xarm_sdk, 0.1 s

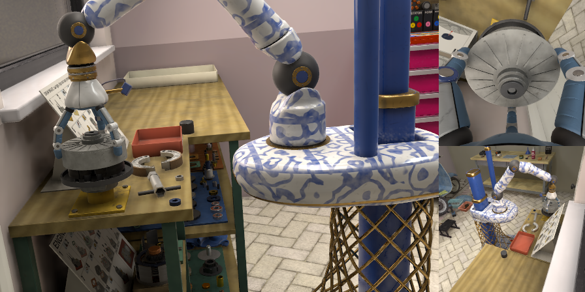R 542 118 935, 0 0 -100, 15 99 0, 132, tips 0 -74 148, 64 38 147, -64 37 147. Camera 325 1209 1225, -5 -96 -28, -99 8 -7
arm.set_servo_cartesian([542.3, 117.6, 934.5, -179.9, -0.1, 171.3])
arm.set_gripper_position(789)
arm.move_thumb(0.0, -74.1, 147.6)
arm.move_index(63.8, 37.6, 146.9)
arm.move_middle(-63.9, 36.8, 146.9)

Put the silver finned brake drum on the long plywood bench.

arm.set_servo_cartesian([542.3, 117.4, 963.1, -179.9, 0.0, 171.3])
arm.set_gripper_position(701)
arm.move_thumb(0.0, -36.3, 149.1)
arm.move_index(13.6, 7.2, 142.7)
arm.move_middle(-12.7, 7.0, 142.6)
